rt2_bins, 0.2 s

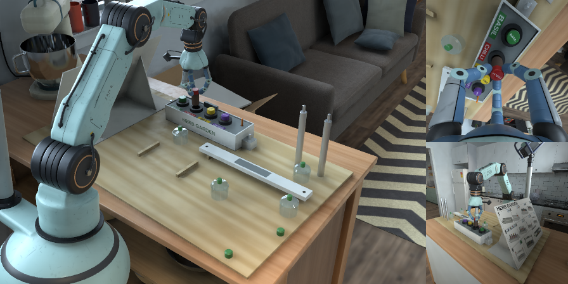R 586 105 142, 2 -1 -100, 100 -6 2, 22, tips 0 -19 146, 16 9 146, -16 9 146. Base. Camera -556 -840 889, 67 51 -54, 60 -80 0

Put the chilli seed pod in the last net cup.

0 128 128 128 128 128 128 244 128 128 128 128 128 128 128 128 128 128 128 128
